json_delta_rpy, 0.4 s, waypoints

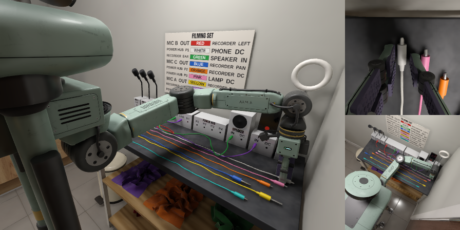R 641 -430 870, 0 -11 -99, -100 -1 0, 20. Base. Camera 59 -414 1252, 73 58 -37, 63 -78 3

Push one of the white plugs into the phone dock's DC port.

{"arm": {"position": {"x": -0.2, "y": 0.6, "z": -1.2}, "grip": 0.00}, "base": {"forward": 0.0, "left": 0.1, "turn_left": 0.0}}
